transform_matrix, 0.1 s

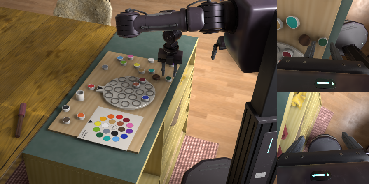R 375 -25 87, 27 1 -96, 1 -100 -1, 110. L 324 269 52, 0 0 -100, -34 -94 0, 42. Base. Camera -1139 719 1100, 78 -16 -61, -19 -98 2
right matrix: 0.962 0.007 0.273 0.375 0.004 -1.000 0.011 -0.025 0.273 -0.009 -0.962 0.087; gripper: 0.110
left matrix: 0.940 -0.341 -0.001 0.324 -0.341 -0.940 0.004 0.269 -0.002 -0.004 -1.000 0.052; gripper: 0.042
base: 0.000 0.000 0.000

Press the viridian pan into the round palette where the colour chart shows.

right matrix: 0.962 0.006 0.272 0.375 0.004 -1.000 0.011 -0.025 0.273 -0.010 -0.962 0.087
left matrix: 0.940 -0.341 0.000 0.324 -0.341 -0.940 0.004 0.269 -0.002 -0.003 -1.000 0.043
